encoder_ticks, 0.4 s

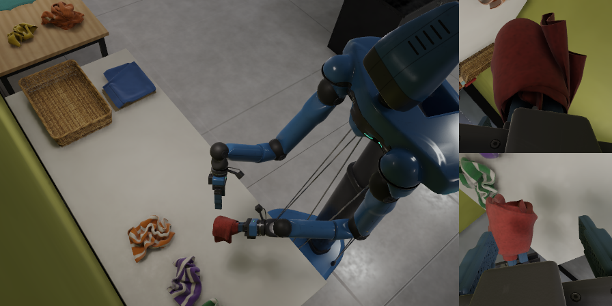R joints -7 23 99 32 -109 45, 561 -48 1101, 8 52 -85, -39 -77 -50, 94. L joints -15 -12 108 -159 22 -70, 550 58 1050, 89 -38 -25, 43 54 72, 9. Torso joints 811. Base. Camera 845 631 2554, -22 -51 -83, -95 29 8
1974,2310,3171,2414,805,2562,94,1877,1913,3272,243,2295,1248,9,811,0,0,2048

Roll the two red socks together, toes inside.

1924,2351,3071,2452,865,2626,94,1876,1912,3272,242,2295,1248,0,811,0,0,2048
